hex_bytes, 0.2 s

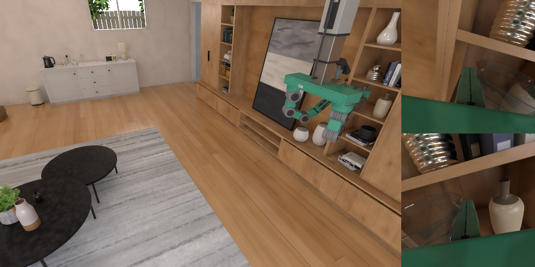R 1555 685 1973, 89 -2 46, 46 0 -89, 0. L 1476 680 2103, 85 -3 53, 53 0 -85, 0. Base. Camera 2021, 0 50 86, 100 0 0

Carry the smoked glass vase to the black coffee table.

80A7F56E26BD7FF7F8FEC8058007846B38077F6FFD800800800
